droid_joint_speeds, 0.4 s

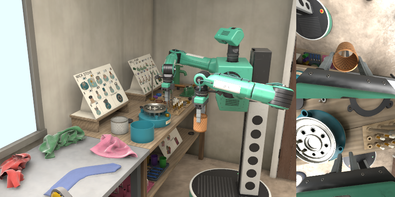R joints 99 20 -94 112 -83 86 108, 464 5 927, 0 1 -100, -29 -96 -1, 21. L joints 78 121 -62 137 108 -98 4, 238 504 993, -1 0 -100, 26 97 0, 68. Torso joints 541. Base. Camera 256 2037 1570, 16 -94 -30, -99 -17 0

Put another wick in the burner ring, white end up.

[-0.04, 0.54, -0.14, 0.60, -0.16, -0.10, 0.06, 0.81, 0.00, 0.00, -0.01, 0.00, 0.00, 0.00, 0.00, 0.47, 0.001, 0.000, 0.000, 0.000]
